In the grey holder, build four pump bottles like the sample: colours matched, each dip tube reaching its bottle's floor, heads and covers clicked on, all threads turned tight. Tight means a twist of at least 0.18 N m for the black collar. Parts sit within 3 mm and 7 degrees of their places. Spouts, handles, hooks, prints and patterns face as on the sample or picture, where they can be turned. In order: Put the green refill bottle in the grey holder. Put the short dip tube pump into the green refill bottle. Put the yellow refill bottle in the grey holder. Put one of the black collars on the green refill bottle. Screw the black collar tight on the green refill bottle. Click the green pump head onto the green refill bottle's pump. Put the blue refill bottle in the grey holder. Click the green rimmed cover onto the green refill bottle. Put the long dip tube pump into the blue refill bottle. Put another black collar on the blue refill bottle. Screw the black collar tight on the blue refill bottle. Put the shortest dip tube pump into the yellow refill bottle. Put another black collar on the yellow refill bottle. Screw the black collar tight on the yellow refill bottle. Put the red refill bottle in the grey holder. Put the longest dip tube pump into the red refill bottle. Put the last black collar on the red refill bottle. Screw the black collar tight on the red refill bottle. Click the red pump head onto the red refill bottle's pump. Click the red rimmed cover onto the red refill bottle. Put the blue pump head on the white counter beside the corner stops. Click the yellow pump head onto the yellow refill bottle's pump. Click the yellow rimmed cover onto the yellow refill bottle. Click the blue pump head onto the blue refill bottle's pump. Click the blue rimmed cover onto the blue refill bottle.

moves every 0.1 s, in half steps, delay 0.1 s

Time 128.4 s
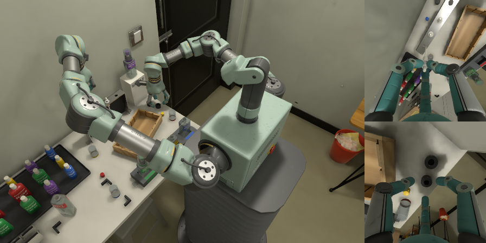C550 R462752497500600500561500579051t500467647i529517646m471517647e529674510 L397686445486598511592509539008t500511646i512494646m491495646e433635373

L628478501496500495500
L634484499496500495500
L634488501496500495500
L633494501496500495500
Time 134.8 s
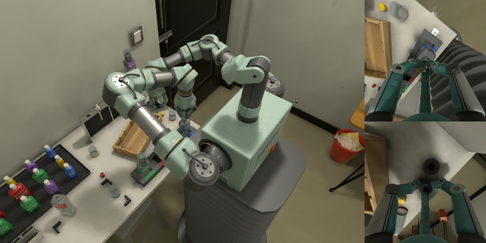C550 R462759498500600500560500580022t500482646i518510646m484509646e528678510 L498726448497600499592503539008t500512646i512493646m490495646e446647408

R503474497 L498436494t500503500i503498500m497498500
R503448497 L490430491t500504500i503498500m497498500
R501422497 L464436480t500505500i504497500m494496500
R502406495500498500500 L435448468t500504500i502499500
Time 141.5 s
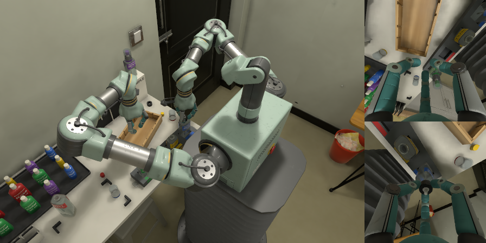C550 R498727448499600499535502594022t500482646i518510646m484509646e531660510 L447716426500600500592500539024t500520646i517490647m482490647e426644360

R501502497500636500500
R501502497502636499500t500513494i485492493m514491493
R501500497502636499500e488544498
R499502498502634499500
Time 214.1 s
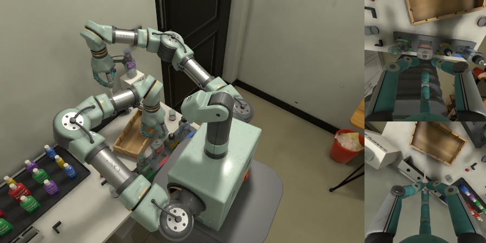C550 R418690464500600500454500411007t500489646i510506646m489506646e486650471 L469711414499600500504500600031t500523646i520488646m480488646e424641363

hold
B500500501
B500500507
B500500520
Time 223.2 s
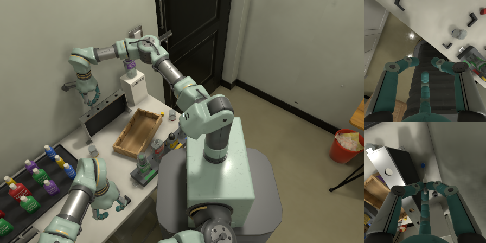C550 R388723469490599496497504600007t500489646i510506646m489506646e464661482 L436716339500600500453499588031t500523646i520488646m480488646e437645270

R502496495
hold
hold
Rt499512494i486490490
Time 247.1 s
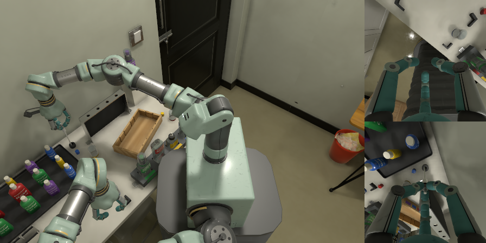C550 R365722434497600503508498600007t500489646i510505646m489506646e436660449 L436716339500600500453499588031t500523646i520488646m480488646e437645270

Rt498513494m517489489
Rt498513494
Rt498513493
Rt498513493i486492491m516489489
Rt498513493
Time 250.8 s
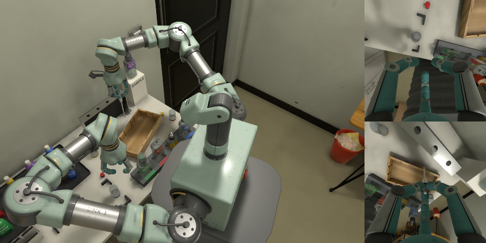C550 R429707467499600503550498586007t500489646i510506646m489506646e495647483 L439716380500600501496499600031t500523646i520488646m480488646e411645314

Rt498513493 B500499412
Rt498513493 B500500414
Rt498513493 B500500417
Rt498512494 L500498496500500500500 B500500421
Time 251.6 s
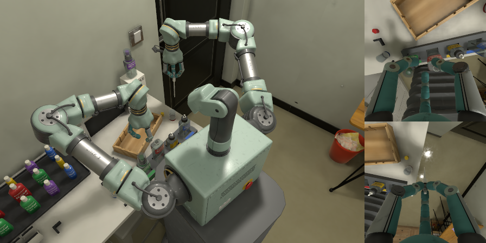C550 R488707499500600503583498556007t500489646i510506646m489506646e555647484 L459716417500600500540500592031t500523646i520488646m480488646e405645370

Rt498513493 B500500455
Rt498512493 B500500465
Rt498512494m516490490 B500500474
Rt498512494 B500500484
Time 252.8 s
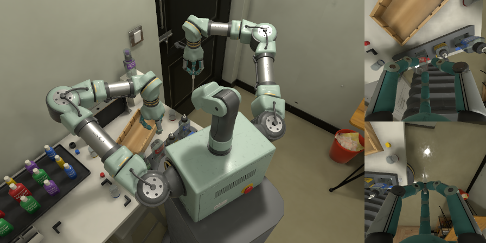C550 R508707503501600503590498544007t500489647i510506646m489506646e575647478 L468716425500600500552500585031t500523646i520488646m480488646e408645389

Rt498513493i486491491
Rt498512494m516490490
Rt498512494
Rt498512494
R500492494t498512493m517489489 L495494493t500507500i506497500m494497500
R495476483t498513493 L479480485500504500500t500510500i509495500m491495500
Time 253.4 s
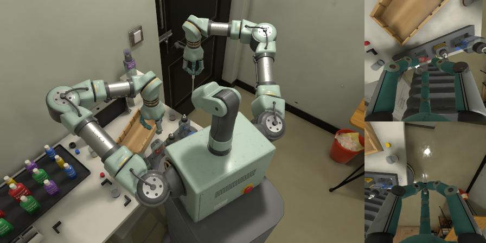C550 R508707503501600503590498544007t500489646i510506646m489506646e575647478 L468716425500600500552500585031t500524646i520488646m479488646e408645389

R485460463t498512493 L453468474500508500500
R471444436t498512494 L417464463500512500500
R461440410t498512494 L390470455500516500500
R455442395t498513494 L372480453500520500500
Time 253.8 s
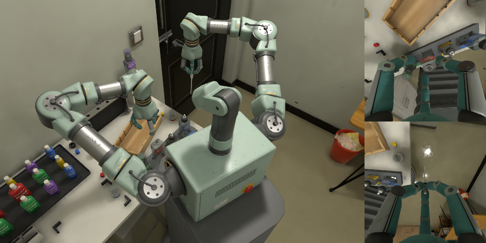C550 R506700497501600503590498544007t500489646i510506646m489506646e574644477 L458711421500600500556500583050t500533646i528484646m471483646e404643382

R451446388499500498500t498513493 L367486462500524500500
R451450388t498513493 L363494472500526500500
R451454388497500499500t498513493 L363498483500528500500
R451458388t498512493 L364504491501530502500
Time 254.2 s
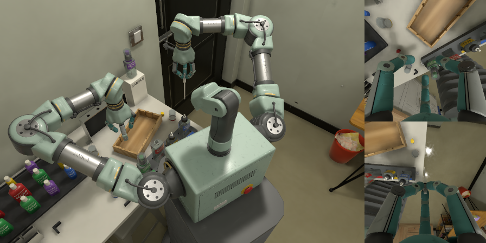C550 R498692480501600504590497544007t500489646i510506646m489506646e568637474 L438709416501600500566499575051t500533646i529483646m471483646e394644361

R451460388t498512494 L366508499499532503500
R453462385t498512494 L367514508499534503500
R453464385497500499500t498513494 L366518516501534502500
R453468385t498513493 L369524524501532502500
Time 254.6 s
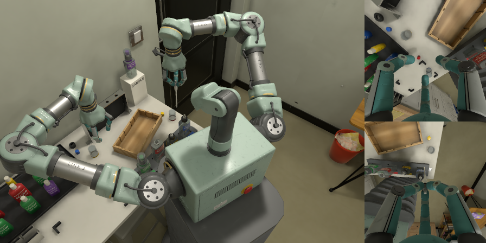C550 R488684457502600503590497544007t500489646i510505646m489506646e557632470 L410711415501600500580499560051t500533646i529483646m471483646e390648349

R453470385t498513493 L372530531501532502500
R452474384t498513493 L377538538501532502500
R452476384t498512493 L385546546501530502500
R452482384t498512494 L391556551501528502500
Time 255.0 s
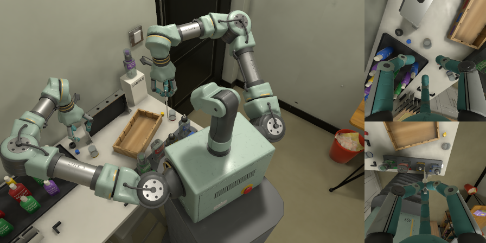C550 R479679437502600502590497544007t500489646i510506646m489506646e544627464 L387717421501600500590499543051t500533646i529483646m471483646e389651350

R454490389t498512494 L401566554501526502500
R459502402498500501500t498513494 L414582553501524502500
R470514423t498513493 L431596548501522502500
R485524452t498513493 L454610536501518502500
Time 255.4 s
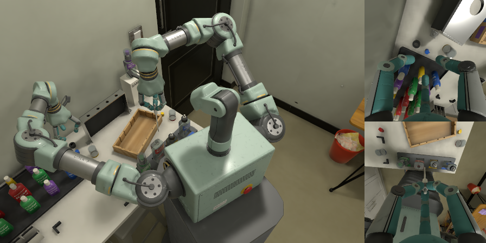C550 R471678420502600502590497544007t500489646i510505646m489506646e530624455 L371728429501600500595499531051t500533646i529483646m471483646e389659362

R495528476t498513493 L478610524501514502500
Rt498512494 L496596510
Rt498512494 L504570505
Rt498512494 L504536498
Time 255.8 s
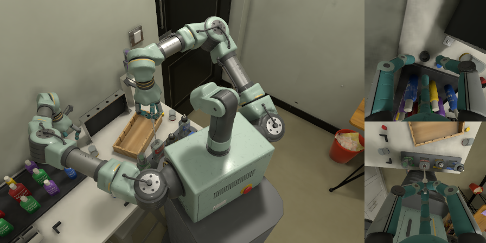C550 R468683414502600501590497544007t500489646i510506646m489506646e524627454 L364749434501600499598499522051t500533646i529483646m471483646e391671371

Rt498512493
R504498498t498513493 L504498498
Rt498513493
Rt498512494
Rt498512494
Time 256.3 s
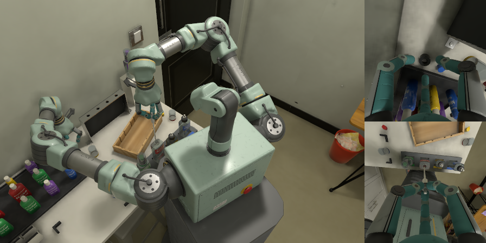C550 R468683414502600501590498544007t500489646i510506646m489506646e524627454 L364752434500600500598500522051t500533646i529483646m471483646e391674371

Rt498512494
Rt498513493
Rt498513493
Rt498513493
Rt498513494
R504498500t498513494 L506496498
R507498501t498512494 L508496499
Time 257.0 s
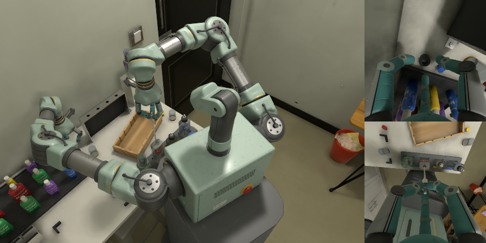C550 R468683414502600501590498544007t500489646i510506646m489506646e524627454 L364752434500600500598500522051t500533646i529483646m471483646e391674371

Rt498512493
Rt498513493i486492491
R504498500t498512493
Rt498512494
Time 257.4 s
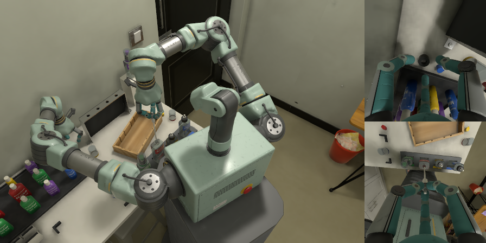C550 R469683414502600501590498544007t500489646i510506646m489506646e525627454 L365752434500600500598500522051t500533646i529483646m471483646e391674371

Rt498513494m516490490 L504496498
R504502498t498513494 L502502499t500496500i496502500m504502500
R507506495t498513493 L499516498501500502500
R506516493501500502500t498513493 L499530498t500496500i496502500m504502500
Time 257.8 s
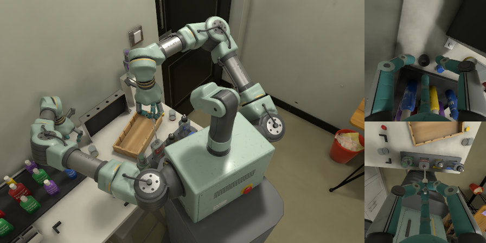C550 R469683414502600501590498544007t500489647i510506646m489506646e525627454 L364753435500600500598500522048t500531646i527484646m472484646e391674371

R507526495t498513493i486491491 L499534498t500496500i496502500m504502500
R503544497t498512494 L502528499t500496500i496502500m504502500
R504564498t498512494 Lt500496500i496502500m503502500
R504582498t498512494 Lt500496500i496503500m502501501
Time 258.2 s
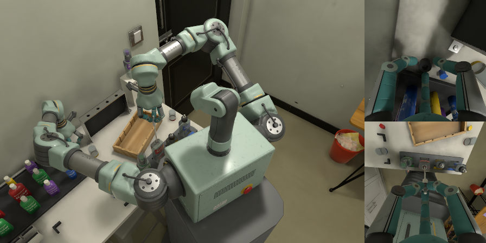C550 R469689414501600502590498544007t500489647i510506646m489506646e524629456 L364758435500600500598500522035t500526646i523487646m479488645e391677372

R504590498t498512493m517489489 Lt500496500i496503500m502501501
R502592499t498512493 L501500497t500496500i496503500
R502592499t498512494 Lt500496500i496502500m503501501
R504584498t498513494 Lt500496500i496502500m503501501
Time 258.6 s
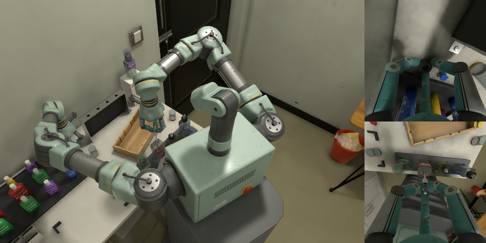C550 R469705414501600502590498544007t500489646i510506646m489506646e520639459 L364759435500600500598500522026t500522646i519490647m482491646e391678373

R504566498t498513494 Lt500499500i497501499m501499500
R504548500t498513493 Lt500495497i491505495m507503496
R504536498t498512493 Lt500490495i485508492m513506492
R504530498t498512493 Li486508493m513506493
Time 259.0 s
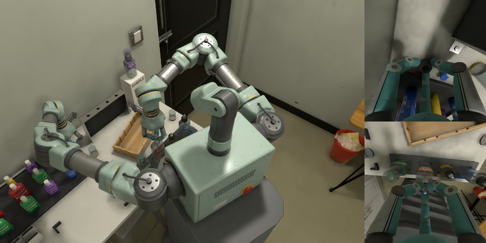C550 R469716414501600502590498544007t500489647i510506646m489506646e517647462 L364759435500600500598500522024t500521646i517490647m483491646e391678372

R504522498t498512494 Lt500492497i490506495m510504496
R504514500t498513493e499522507
Rt498513493
Rt498513493
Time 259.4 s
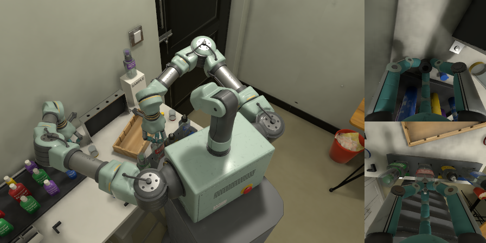C550 R469721414501600502590498544007t500489646i510506646m489506646e517650462 L364759435500600500598500522023t500520646i517490646m483492645e391678372

R502498499t498512494m516490490
Rt498512494
Rt498512494
Rt499507497i492495496m510494495 L504486498
R504496498t500501500i499500500m501499500 L504464498
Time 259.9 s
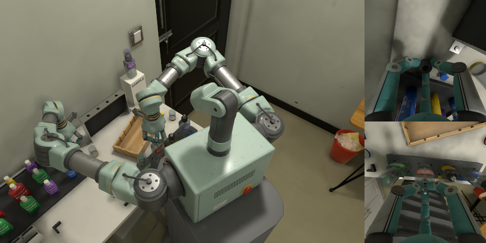C550 R469721414501600502590498544007t500489646i510506646m489506646e516652463 L364759435500600500598500522023t500520646i517490646m483492645e391678372

R504484498t500499500i501501500m499501500 L504432498
R504464498t500497500i502501500m498501500 L504402498
R504448505t500496499i503501499m497502499 L506390498
R508446518500498500500t500493499i507503499m494503499 L506394498
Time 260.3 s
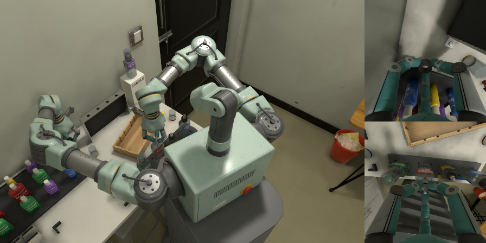C550 R469719414501600502590498544012t500487647i511507647m487507647e517650462 L364750435500600500598500522023t500520646i517490646m483492646e391673371

R514460544500494500500t500485500i513508500m487507500 L513412490500492500500e504450494
R519482577498488501500t500479500i519511500m481511500 L527428476500480500500e497452473
R526504604498484501500t500482501i517510501 L551438457500460500500
R529522618498480501500t500489500m490506500 L581440438500436500500
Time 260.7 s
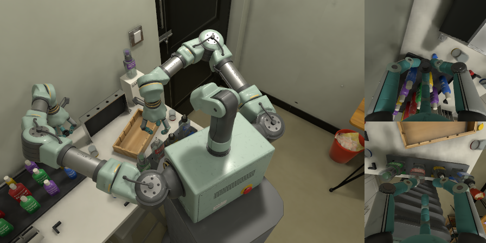C550 R471712423501600501588498548046t500468647i526515646m473515646e523645464 L366733432500600500596500528023t500520646i517490646m483492646e391662367

R530534620500476500500 L605442429500414500500e482476410
R529540618500474500500 L618444425499398498500i489507495m511505495e484490416
R529546616500472500500 L621450431499390498500t500491496i488508494m512506494
R529550616501472502500 L618454440499386498500t500490495i486509492m514507492
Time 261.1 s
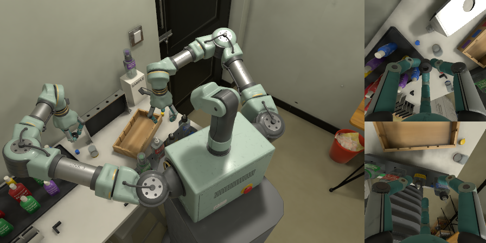C550 R476718444501600500580499560061t500461647i534519647m466519646e537649473 L384723420499600501569500572023t500520646i517490646m483492646e387657351

R527556617501472502500 L618458451499386498500t500489495i485509492m515508492
R527560612501474502500 L618460460499384498500
R527564606500476500500 L617464464499384498500m514507493
R525568596500478500500 L615468470499384498500
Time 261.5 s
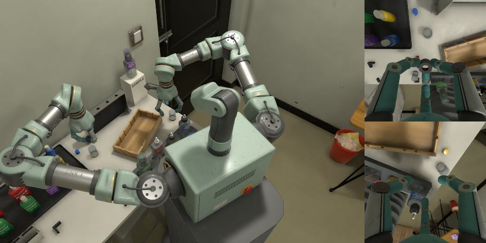C550 R479727462500600500570500571061t500461647i534519647m466519646e547655478 L401717413499600501516499599022t500520646i517491646m484492645e387656343

R520568579500482500500 L617470473499386498500
R513562553501488502500 L617472480499386498500
R508546529 L618472488499388498500e504522568
R505526513 L618474492499392498500e507544590
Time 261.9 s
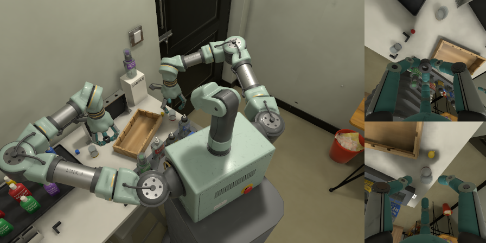C550 R483740477500600500561500579061t500461647i534519647m466519646e551662480 L424711408499600500442499582022t500520646i517491646m484492645e387655346

L620476498499394498500e512552608
L625480504500396500500e528536625
L632482510500396500500
R503496497500498500500 L635488518500404500500
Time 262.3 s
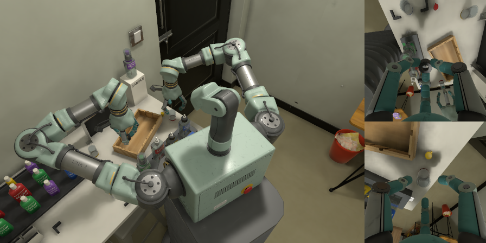C550 R483743479500600500561500579061t500461647i534519647m466519646e551665481 L442708407500600500408499538022t500520646i517491646m484492645e389662364

L631494524501412497500
L608508525501432497500
L581520523501450497500
L545530514499472498500
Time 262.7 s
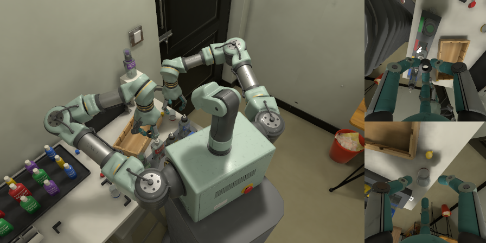C550 R483743479500600500560500580061t500461647i534519647m466519646e551665481 L466707412500600501402500482022t500520646i517491646m484492645e401664388

L519532505t500491496i487507493m511506494
L504524498500496500500t500493497i490506495m509505496
L500512496
hold
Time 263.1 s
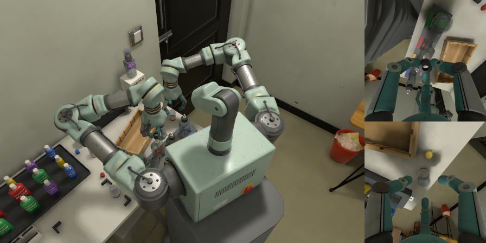C550 R483743478500600500560500580061t500461647i534519647m466519646e551665481 L470712413500600500404500473022t500520646i517491646m484492645e405669395

hold
hold
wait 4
L499498498
R498498496 L499500498
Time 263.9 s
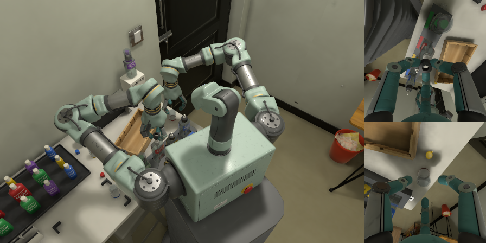C550 R483743478500600500561500580061t500461647i534519647m466519646e551665481 L470713413500600500404500473023t500520646i517491646m483492645e405670395

hold
hold
hold
hold
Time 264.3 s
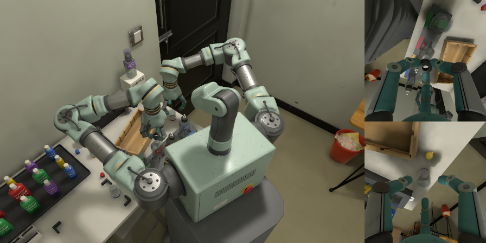C550 R483743478500600500561500580061t500461647i534519647m466519646e551665481 L470713413500600500404500473023t500520646i517491646m483492645e405670394

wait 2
L500500500497500499500
L497502503494498500500
L497504503494488500500
L498506501496476500500
L501520497500468500500
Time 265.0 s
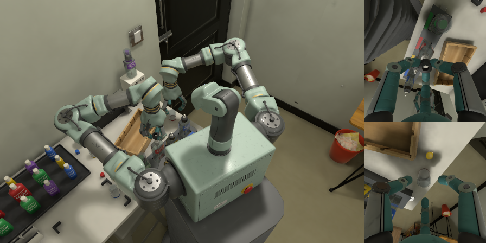C550 R483743478500600500561500580061t500461647i534519647m466519646e551665481 L469714414500600497405499470023t500520646i517491646m483492645e405670394

L501534497500466500500
L501538497500466500500
L499530498500466500500
L499522498500466500500
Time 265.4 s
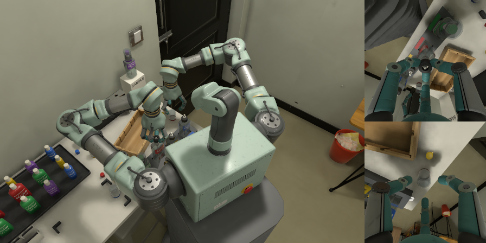C550 R483743478500600500561500580061t500461647i534519647m466519646e551665481 L469720414501600497413499451023t500520646i517491646m483492645e405676395

L499516498500468500500
L501510497500478500500
hold
Lt500492496i488507494m511506494
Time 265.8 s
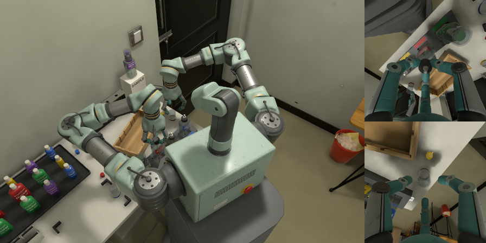C550 R483743478500600500561500580061t500461647i534519647m466519646e551665481 L469722414501600497423499437023t500520646i517491646m484492645e404680394

Lt500490496i486507493m513507493
Lt500489495i485508492m514508492
L501502497500504500500
L503502497500524500500
L503502497500550500500m513508493
L503502497500584500500
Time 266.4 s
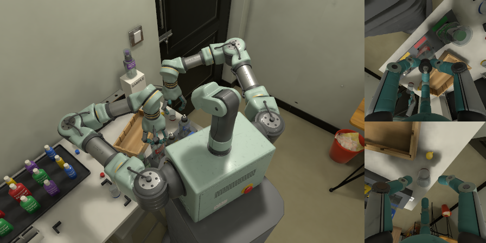C550 R483743478500600500561500580061t500461647i534519647m466519646e551665481 L469722414501600497421499439022t500520645i517491646m484492645e404680394

L503502497500612500500
L505502496500628500500
L505502496500634500500
L504502494500636500500
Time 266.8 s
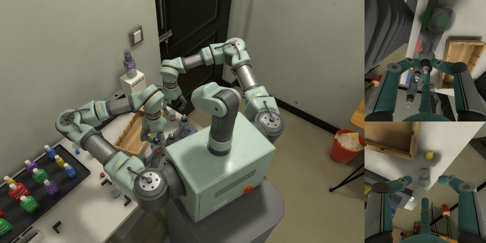C550 R483743478500600500561500580061t500461647i534519647m466519646e551665481 L469723414499600497400499493022t500520645i516490645m483493645e404674394

L502502495500636500500i487510493m515506493
L501502493500636500500
L501502493500636500500
L501502493500636500500
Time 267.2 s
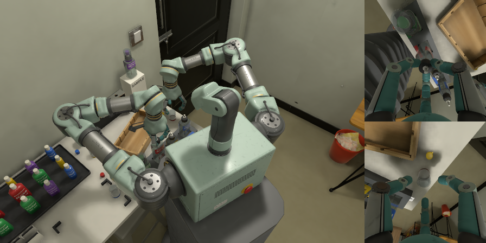C550 R483743478500600500561500580061t500461647i534519647m466519646e551665481 L469723414498600499419499559022t500520645i516490645m483493645e405667394

L500502494500636500500
L500502494500636500500
L500502494500636500500
L500502494500636500500
